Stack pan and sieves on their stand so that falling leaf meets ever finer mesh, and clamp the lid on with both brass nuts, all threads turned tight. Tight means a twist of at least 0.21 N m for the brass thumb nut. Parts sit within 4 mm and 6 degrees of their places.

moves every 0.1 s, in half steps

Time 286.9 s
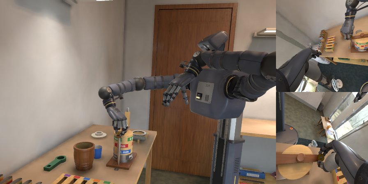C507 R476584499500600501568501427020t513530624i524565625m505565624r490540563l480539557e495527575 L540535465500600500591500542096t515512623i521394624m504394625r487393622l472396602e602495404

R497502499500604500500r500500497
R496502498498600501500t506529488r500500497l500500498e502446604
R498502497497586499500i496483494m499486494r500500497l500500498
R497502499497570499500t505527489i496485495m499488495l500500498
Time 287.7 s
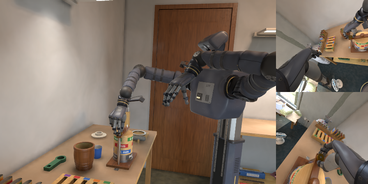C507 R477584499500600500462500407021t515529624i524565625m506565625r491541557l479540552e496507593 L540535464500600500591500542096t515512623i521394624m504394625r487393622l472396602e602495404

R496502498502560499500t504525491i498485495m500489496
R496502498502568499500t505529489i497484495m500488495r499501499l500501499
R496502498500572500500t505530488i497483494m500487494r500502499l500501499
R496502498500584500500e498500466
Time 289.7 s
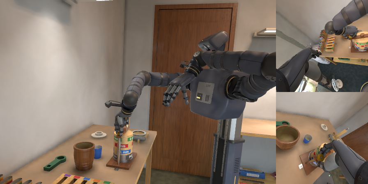C507 R477584499500600500462500593022t515528624i524565625m506564625r490543556l478542551e502517548 L540535464500600500591500542096t515512623i521394624m504394625r487393622l472396602e602495404

R496502500500454500500t500498500i500502500m500502500e485466537
R495502499500430500500t500498500i500504500m500504500
R497504499501410497500t499495499i500506500m500506500r500500501l500500501
R498504501501402497500t499494499i500506500m500507500r500498504l500499504e481456577
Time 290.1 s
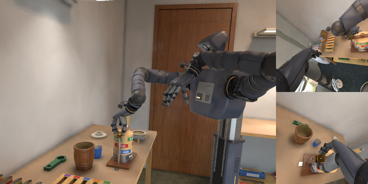C507 R476584499500600500416500555032t515523624i524570625m506570625r490543556l478542551e499511557 L540535464500600500591500542096t515512623i521394624m504394625r487393622l472396602e602495404

R497502499500402500500t499495500r500499504l500499503
R499502498500402500500t500498500m501502500r500498506l501498505
R499504498499400498500r500499505l500500503e490474592
R496504498499400498500r500500504l500500503
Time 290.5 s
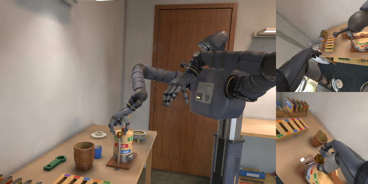C507 R476583499500600500402500481038t515519624i524573625m506573625r490540563l478540556e496506575 L540535464500600500591500542096t515512623i521394624m504394625r487393622l472396602e602495404

R498504497500402500500t500501500r500500502l500500502e500484589
R497504499500402500500r500500502
R497504499501404497500e508472560
R496504498499422498500l501500501
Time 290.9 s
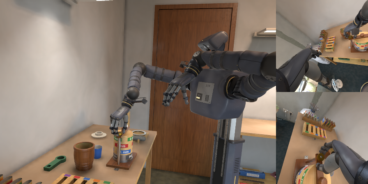C507 R477584499500600501440501420038t515520624i524573625m507573625r490540565l478540558e496503589 L540535465500600500591500542096t515512623i521394624m504394625r487393622l472396602e603495404

R492500495497440499500r500500501
R493502497499448498500
R493502497500448500500l500499501e499522529
R493504497500446500500e496556535
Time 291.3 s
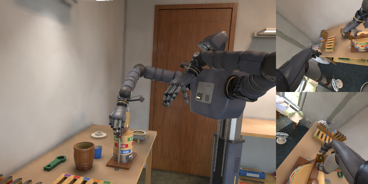C507 R477583498500600500476500403038t515520624i524573625m507573625r490540566l479539559e496506592 L540535464500600500591500542096t515512623i521394624m504394625r487393622l472396602e602495404

R493504500500446500500e496576533
R493504500500438500500e500582519 Le509492499
R493504500500426500500e502576499
R496504498500418500500
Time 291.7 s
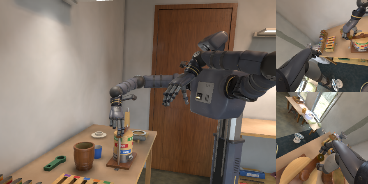C507 R476584499501600500526500404038t515520624i524573625m507573625r490540566l479539560e495525593 L540535465500600500591500542096t515512623i521394624m504394625r487393622l472396602e603494404

R495502496501408502500
R495502496501402502500
R495504496500400500500
R493504497500406500500e508490409
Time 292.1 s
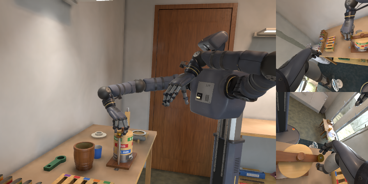C507 R477583499501600499584499446038t515520624i524573625m507573625r490540566l479539560e496531573 L540535464500600500591500542096t515512623i521394624m504394625r487393622l472396602e602494404

R492506495501420502500e511476421
R490504495501444502500e510476447
R490502495501474502500
R489504497501492502500
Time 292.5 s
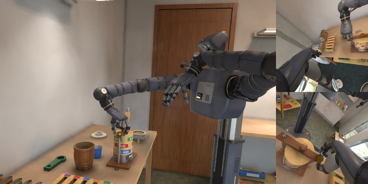C507 R477583498500600499597500477038t515520624i524573625m507573625r490540566l479539560e499528557 L540535464500600500591500542096t515512623i521394624m504394625r487393622l472396602e602494404

hold
hold
hold
hold
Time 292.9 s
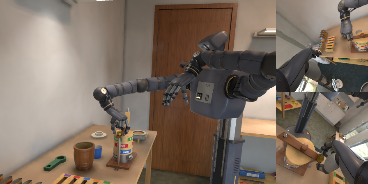C507 R476583499500600500598500478038t515520624i524573625m507573625r490540566l479539560e499528557 L540535464500600500591500542096t515512623i521394624m504394625r487393622l472396602e602494404

R494504494
hold
hold
hold
hold
